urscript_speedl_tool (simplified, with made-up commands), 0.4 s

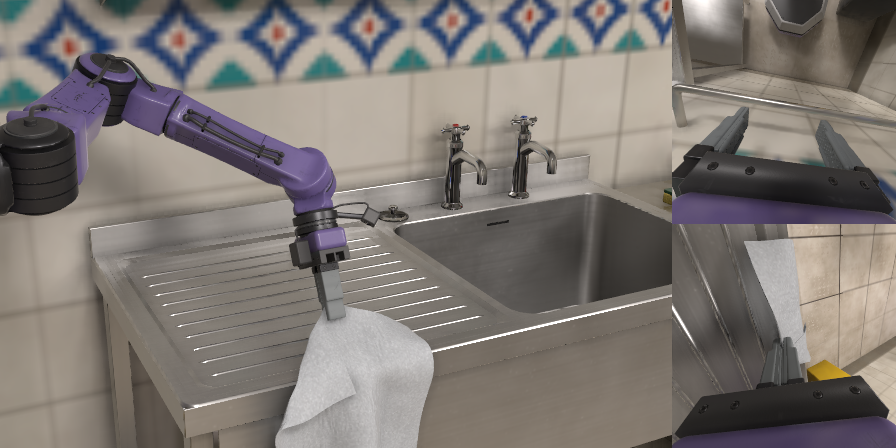R -3 613 1289, 20 90 -40, 38 -45 -81, 2. L -789 332 1419, 0 100 0, -90 0 -43, 94. Camera 683, 0 34 94, 100 0 0

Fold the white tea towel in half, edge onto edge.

right: speedl(in_tool([0.002, -0.142, -0.030, -0.17, 0.00, -0.01]), a=5)
right: rq_move(255)
left: speedl(in_tool([0.000, 0.000, 0.000, 0.00, 0.00, 0.00]), a=5)
left: rq_move(0)
